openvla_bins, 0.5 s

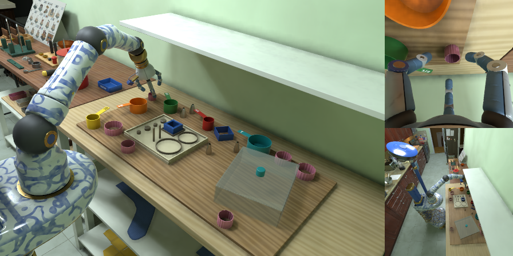R -190 -184 1523, 19 62 76, -30 -70 65, 74, tips 0 -46 146, 39 22 146, -39 23 146. Base. Camera 1585, 6 -85 -52

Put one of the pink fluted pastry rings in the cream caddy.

125 126 134 128 127 127 133 128 128 128 128 128 128 128 128 128 128 128 128
